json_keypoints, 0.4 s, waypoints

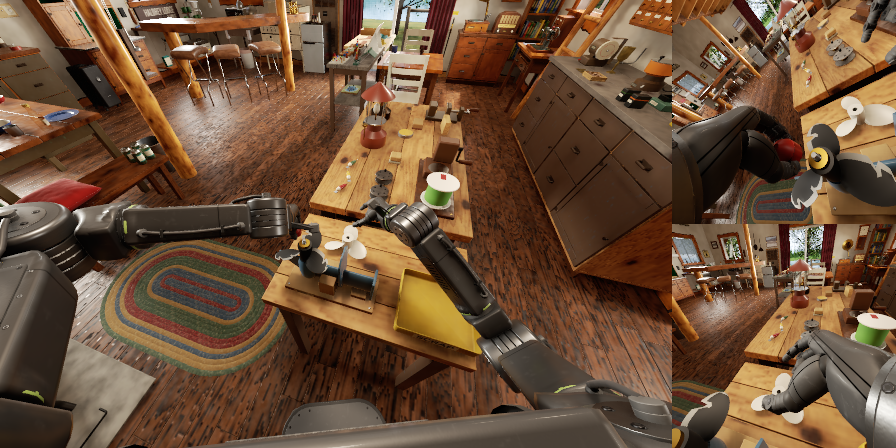R 565 -114 269, 30 62 -72, 90 -43 0, 35, tips 13 7 104, 13 72 105, 5 37 62, -8 33 55, -18 33 50. L 535 63 260, 9 -2 -100, -100 3 -9, 25, tips 13 -20 104, 20 -58 105, 5 -57 105, -9 -35 47, -18 -35 43. Base. Camera 142 -17 715, 67 -5 -74, -8 -100 -1
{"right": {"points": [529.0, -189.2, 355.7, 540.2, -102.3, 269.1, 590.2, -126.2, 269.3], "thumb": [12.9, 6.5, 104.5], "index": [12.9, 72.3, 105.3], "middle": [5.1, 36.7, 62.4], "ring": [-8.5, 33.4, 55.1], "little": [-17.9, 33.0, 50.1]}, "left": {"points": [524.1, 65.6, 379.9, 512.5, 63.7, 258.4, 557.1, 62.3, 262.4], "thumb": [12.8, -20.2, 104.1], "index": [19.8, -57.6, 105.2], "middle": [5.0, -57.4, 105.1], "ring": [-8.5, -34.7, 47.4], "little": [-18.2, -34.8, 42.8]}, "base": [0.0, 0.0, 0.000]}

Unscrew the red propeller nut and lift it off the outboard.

{"right": {"points": [517.7, -90.8, 341.7, 511.4, -8.3, 250.5, 564.7, -22.5, 250.6], "thumb": [12.9, 6.3, 104.5], "index": [13.0, 72.5, 105.3], "middle": [5.8, 36.7, 62.5], "ring": [-8.5, 33.4, 54.9], "little": [-18.0, 32.3, 50.5]}, "left": {"points": [506.3, 151.5, 380.1, 529.5, 140.9, 261.8, 557.9, 134.9, 271.9], "thumb": [13.9, -36.2, 99.6], "index": [19.0, -49.2, 102.5], "middle": [5.0, -49.4, 102.7], "ring": [-8.6, -35.0, 47.2], "little": [-17.7, -34.1, 43.2]}, "base": [0.2, 0.0, 0.000]}
